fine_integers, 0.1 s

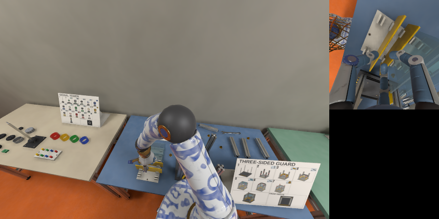R 289 315 114, 0 -1 -100, 100 1 0, 27, tips 0 -22 147, 18 11 146, -18 11 146. Base. Camera 22 166 854, 73 12 -67, 16 -99 0
28879,31530,11369,21997,22311,-24,2710,0,-2204,14670,1844,1073,14610,-1848,1054,14635,0,0,0

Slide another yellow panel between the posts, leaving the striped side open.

28831,31773,10447,22031,22349,100,2705,0,-2226,14594,1854,1073,14606,-1861,1055,14631,8,-24,0
